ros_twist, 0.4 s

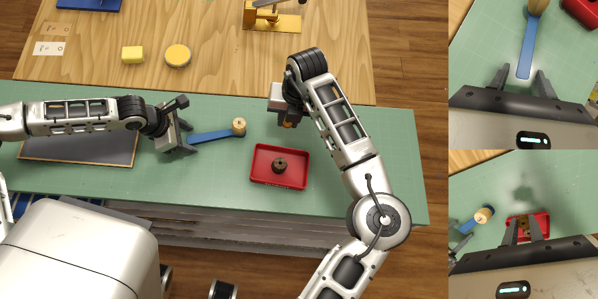R 552 -172 110, 0 0 -100, 12 -99 0, 23. L 488 57 17, 23 -47 -85, -89 -45 0, 55. Base. Camera 140 -127 843, 38 10 -92, 26 -97 0

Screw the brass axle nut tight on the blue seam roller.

right_twist: {linear: {x: -0.011, y: 0.217, z: -0.009}, angular: {x: 0.00, y: 0.01, z: 0.54}}
right_gripper: {position: 0.000}
left_twist: {linear: {x: 0.000, y: 0.000, z: 0.000}, angular: {x: 0.00, y: 0.00, z: 0.00}}
left_gripper: {position: 0.055}
cmd_vel: {linear: {x: 0.000, y: 0.000}, angular: {z: 0.000}}
